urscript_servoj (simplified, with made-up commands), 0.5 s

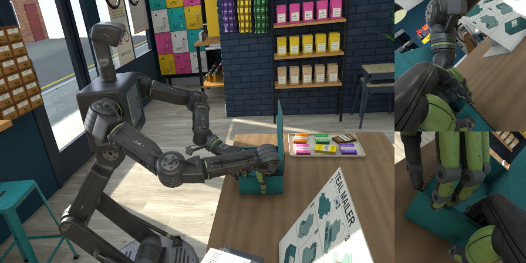R joints 60 33 -51 53 96 -80 -74, 573 -228 851, -1 5 -100, 14 99 5, 21, tips 14 29 125, 21 65 126, 4 65 126, -12 65 121, -27 67 109. L joints 69 4 -98 90 -2 -46 82, 495 -208 897, 42 -36 -83, -61 57 -55, 34, tips 15 -22 124, 21 -71 126, 4 -72 125, -12 -72 121, -27 -73 109. Torso joints 411. Base. Camera 454 -1209 1523, -9 91 -40, 99 4 -12
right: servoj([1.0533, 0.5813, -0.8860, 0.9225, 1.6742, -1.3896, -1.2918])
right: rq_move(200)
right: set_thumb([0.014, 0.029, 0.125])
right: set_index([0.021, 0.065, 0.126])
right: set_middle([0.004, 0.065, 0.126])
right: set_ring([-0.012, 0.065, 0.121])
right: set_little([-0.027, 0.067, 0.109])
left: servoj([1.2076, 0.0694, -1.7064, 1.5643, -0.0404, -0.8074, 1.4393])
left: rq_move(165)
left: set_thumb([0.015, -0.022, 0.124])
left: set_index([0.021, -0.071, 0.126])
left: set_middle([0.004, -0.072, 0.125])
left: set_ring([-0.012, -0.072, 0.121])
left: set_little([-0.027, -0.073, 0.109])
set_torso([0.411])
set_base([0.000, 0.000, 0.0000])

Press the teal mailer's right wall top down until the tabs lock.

right: servoj([1.0494, 0.5873, -0.8856, 0.9375, 1.6739, -1.3873, -1.2839])
right: rq_move(201)
right: set_thumb([0.015, 0.029, 0.125])
right: set_index([0.021, 0.064, 0.126])
left: servoj([1.2788, 0.0879, -1.7058, 1.6723, 0.0819, -0.8939, 1.4094])
left: rq_move(184)
left: set_thumb([0.015, -0.023, 0.124])
left: set_middle([0.004, -0.061, 0.124])
set_base([0.000, 0.000, -0.0003])
